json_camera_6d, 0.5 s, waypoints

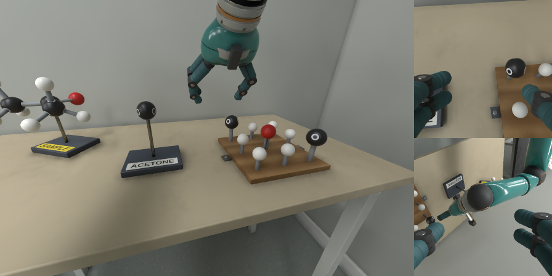R 200 -284 23, -77 45 46, -64 -63 -44, 74, tips 0 -50 146, 12 41 147, -12 41 147. L 22 -97 343, -12 42 90, 99 -2 14, 75, tips 0 50 146, 12 -41 147, -12 -41 147. Base. Head 2 24. Camera 1031, 0 -91 -40
{"right": {"position": [0.200, -0.284, 0.023], "rotation": [-0.093, 0.630, -0.771, -0.636, -0.633, -0.440], "gripper": 0.074, "thumb": [0.000, -0.050, 0.146], "index": [0.012, 0.041, 0.147], "middle": [-0.012, 0.041, 0.147]}, "left": {"position": [0.022, -0.097, 0.343], "rotation": [-0.079, -0.905, 0.418, 0.989, -0.020, 0.144], "gripper": 0.075, "thumb": [0.000, 0.050, 0.146], "index": [0.012, -0.041, 0.147], "middle": [-0.012, -0.041, 0.147]}, "base": [0.000, 0.000, 0.000], "head": [0.036, 0.416]}

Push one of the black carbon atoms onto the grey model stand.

{"right": {"position": [0.206, -0.309, 0.079], "rotation": [-0.403, 0.591, -0.699, -0.022, -0.769, -0.638], "gripper": 0.046, "thumb": [0.000, -0.031, 0.146], "index": [0.012, 0.030, 0.147], "middle": [-0.012, 0.030, 0.147]}, "left": {"position": [0.083, -0.048, 0.404], "rotation": [-0.099, -0.994, 0.043, 0.976, -0.089, 0.201], "gripper": 0.054, "thumb": [0.000, 0.041, 0.145], "index": [0.012, -0.031, 0.146], "middle": [-0.012, -0.031, 0.146]}, "base": [0.000, 0.000, 0.000], "head": [0.036, 0.415]}
